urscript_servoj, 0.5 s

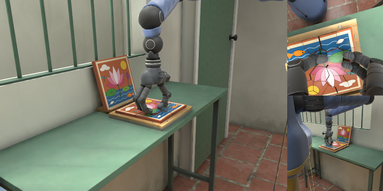R joints 96 49 -113 118 -69 -5 126, 639 -253 837, 1 5 -100, 85 53 3, 37, tips 0 -31 159, 15 29 160, -15 29 160. Torso joints 706. Base. Camera 753 712 1189, -7 -96 -28, -100 8 -2
servoj([1.6716, 0.8522, -1.9780, 2.0661, -1.1978, -0.0863, 2.1917])
rq_move(192)
set_thumb([0.000, -0.031, 0.159])
set_index([0.015, 0.029, 0.160])
set_middle([-0.015, 0.029, 0.160])
set_torso([0.706])
set_base([0.000, 0.000, 0.0000])

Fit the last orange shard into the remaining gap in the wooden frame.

servoj([1.6681, 0.8515, -1.9779, 2.0656, -1.1955, -0.0900, 2.1919])
rq_move(217)
set_thumb([0.000, -0.029, 0.158])
set_index([0.015, 0.027, 0.159])
set_middle([-0.015, 0.027, 0.159])
set_base([0.000, 0.000, -0.0001])
